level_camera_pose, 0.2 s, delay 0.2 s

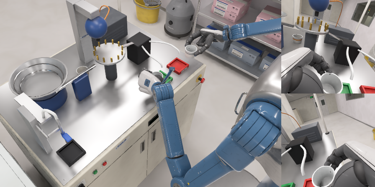R 313 1022 1228, -69 63 -35, -45 0 89, 62, tips 21 24 177, 33 109 178, 9 106 178, -14 61 80, -31 59 72. L 84 1034 1001, 36 65 67, 88 0 -47, 61, tips 21 -25 177, 33 -107 178, 9 -108 178, -14 -61 80, -31 -59 72. Camera 1134, 0 76 65, 100 0 0
R578755557431563465455500589062t500500500i500500500m500500500r500500500l500500500 L521758500536565567588500453061t500500500i500500500m500500500r500500500l500500500

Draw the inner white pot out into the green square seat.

R578756557431563465455500589047t501512498i499492499m500496499l501500501 L527762512536565567588500453046t501487499i499505499m500507498l501500500
